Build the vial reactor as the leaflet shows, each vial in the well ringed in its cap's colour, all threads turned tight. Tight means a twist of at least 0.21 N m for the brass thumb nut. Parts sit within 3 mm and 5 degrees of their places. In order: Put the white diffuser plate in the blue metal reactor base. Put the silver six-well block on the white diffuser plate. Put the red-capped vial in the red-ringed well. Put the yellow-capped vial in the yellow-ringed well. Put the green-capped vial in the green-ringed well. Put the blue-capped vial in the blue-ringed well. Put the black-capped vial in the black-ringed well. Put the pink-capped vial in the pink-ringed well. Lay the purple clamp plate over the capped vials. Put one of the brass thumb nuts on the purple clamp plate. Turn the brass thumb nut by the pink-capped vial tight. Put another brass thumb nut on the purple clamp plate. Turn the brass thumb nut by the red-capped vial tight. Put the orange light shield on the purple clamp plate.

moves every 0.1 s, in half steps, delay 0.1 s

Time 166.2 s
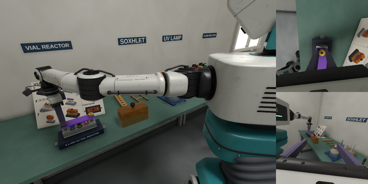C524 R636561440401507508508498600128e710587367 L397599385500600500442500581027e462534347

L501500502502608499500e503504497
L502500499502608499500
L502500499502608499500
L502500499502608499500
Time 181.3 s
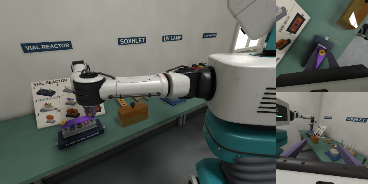C524 R636561440401507508508498600128e710587367 L428596403501600501594500465035e463533337

L579462531519488493508e510514462
L596472537523486492500e512514457
L604482541524486491500e514514457
L605488543525484493500e514518461
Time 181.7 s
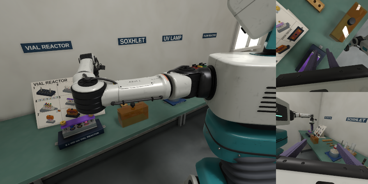C524 R636561440401507508508497600128e710587367 L445589410504599516596500473035e465535330

L604492541525484493500
L604494541525486493500
L604496541525486493500
L600502541526486495500e511516483
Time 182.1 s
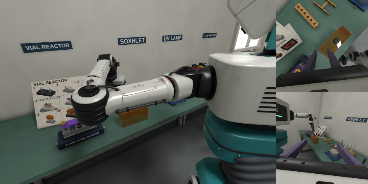C524 R636561440401507508508498600128e710587367 L468587419505594535599501485043e468538323

L590508538524486496500e507518489
L565516526518490496500
L538522516511494496500
L515516507506498498500
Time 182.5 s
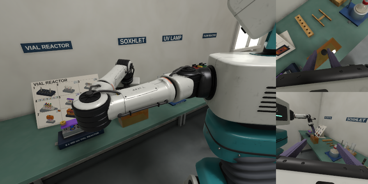C524 R636561440401507508508498600128e710587367 L485589426503587549600500494043e470540320

hold
hold
L500500500
L500502500
L500512500
